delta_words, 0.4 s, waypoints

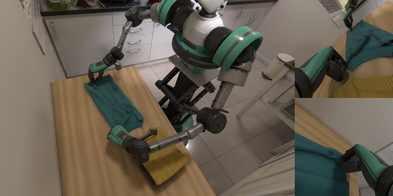R -251 672 671, -24 96 -13, -88 -28 -39, 0, tips 18 44 122, 21 57 125, 5 48 126, -13 47 122, -27 49 110. L -73 692 330, -28 93 25, 67 37 -64, 0, tips 21 -44 80, 19 -41 121, 6 -44 75, -10 -40 66, -22 -39 59. Base. Camera 1485, 8 76 64, 99 -11 0

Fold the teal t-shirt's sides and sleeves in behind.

R away 2 ccw 1t501524487i499483493m500491495r500500500l499501500 L right 1 down 2t500500500i500500500m500500500r500500500l500499500 B500500500
